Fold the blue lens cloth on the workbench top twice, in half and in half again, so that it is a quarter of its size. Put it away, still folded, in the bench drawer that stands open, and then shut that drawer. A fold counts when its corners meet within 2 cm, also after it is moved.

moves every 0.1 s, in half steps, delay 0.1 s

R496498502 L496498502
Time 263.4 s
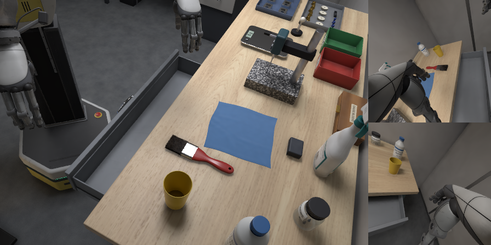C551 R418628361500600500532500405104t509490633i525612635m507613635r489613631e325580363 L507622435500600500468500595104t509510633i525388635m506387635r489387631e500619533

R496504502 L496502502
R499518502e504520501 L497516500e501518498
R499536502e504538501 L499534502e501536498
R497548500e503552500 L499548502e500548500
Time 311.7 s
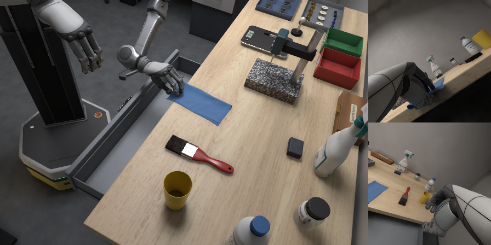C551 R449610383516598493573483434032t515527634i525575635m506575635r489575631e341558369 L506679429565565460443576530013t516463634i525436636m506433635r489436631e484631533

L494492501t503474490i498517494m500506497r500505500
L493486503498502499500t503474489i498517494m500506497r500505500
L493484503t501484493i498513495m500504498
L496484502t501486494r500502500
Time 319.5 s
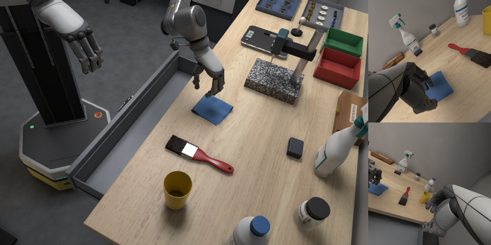C551 R449610383516598493573483434032t515527634i525575635m506575635r489575631e341558369 L529661418491600499416493553032t515473634i525426635m506425635r489425631e506580517

L499504502
L502514501501502498500
L504524501501504498500
L504532501498506499500
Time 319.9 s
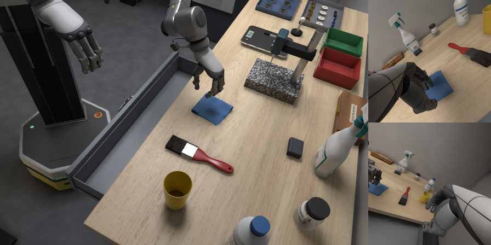C551 R449610383516598493573483434032t515527634i525575635m506575635r489575631e341558369 L529662418491600500416493554032t515473634i525426635m506425635r489425631e506581517

L503536500
L503534502
L499528502500502500500
L499524502
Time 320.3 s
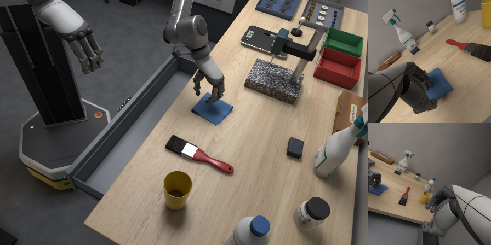C551 R449610383516598493573483434032t515527634i525575635m506575635r489575631e341558369 L531670417491600499417493556032t515473634i525426635m506425635r489425631e506587517

L497516500
L497508500
L498502503
hold
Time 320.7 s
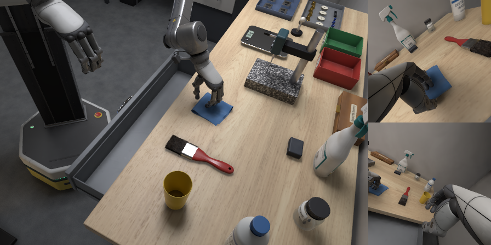C551 R449610383516598493573483434032t515527634i525575635m506575635r489575631e341558369 L531674417491600500418493557032t515473634i525426635m506425635r489425631e506590516

hold
L497496500
hold
L497500500
L496502502
L496502502
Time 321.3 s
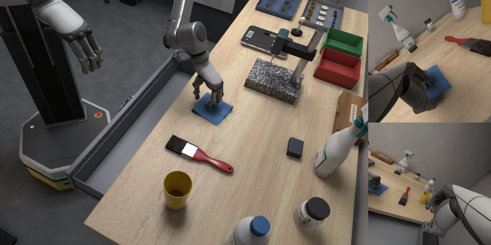C551 R449610383516598493573483434032t515527634i525575635m506575635r489575631e341558369 L531674417491600500418493557032t515473634i525426635m506425635r489425631e506591516

L498502503
L499502502
L497502500m500500501
L496504502
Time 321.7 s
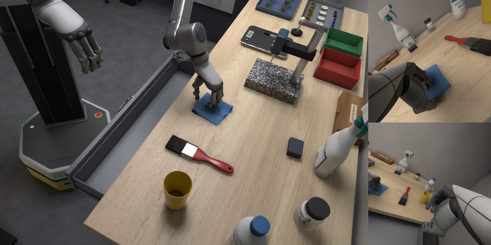C551 R449610383516598493573483434032t515527634i525575635m506575635r489575631e341558369 L531675417492600500418493557031t515473634i525426635m506426635r489425631e505591516

L496504502
Li500499501m501499501
hold
Li500498501
Lm500498501
hold
L491504506
L482504512i501497500m500498501
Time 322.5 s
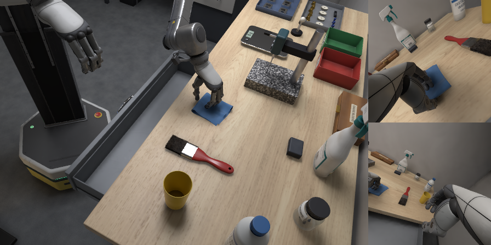C551 R449610383516598493573483434032t515527634i525575635m506575635r489575631e341558369 L531675417492600499418494557031t515473634i525426636m507426635r489425631e505592516

L471504521502498501500m500498501
L460504528
L450504533500498503500
L444504538500496503500m500500501
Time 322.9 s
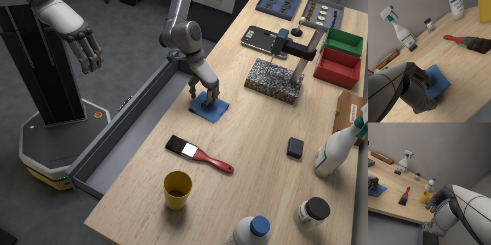C551 R449610383516598493573483434032t515527634i525575635m506575635r489575631e341558369 L526675420492600499417494556033t515473634i525424636m507424635r489425631e505590519

L444504538i500501500
L449504535502498501500m500501501
L458506529500498497500
L466508525494500491500i499501500
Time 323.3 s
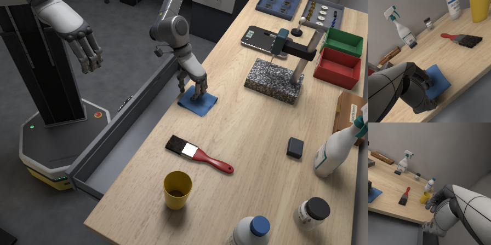C551 R449610383516598493573483434032t515527634i525575635m506575635r489575631e341558369 L516675427492600499416494554033t515473634i525424636m507424636r489425631e504587524

L472510519488500482500i499501500
L477512515483500476500m500501501
L481516513477500467500i500501500e477570533
L485518511475500463500m500501500e470584533
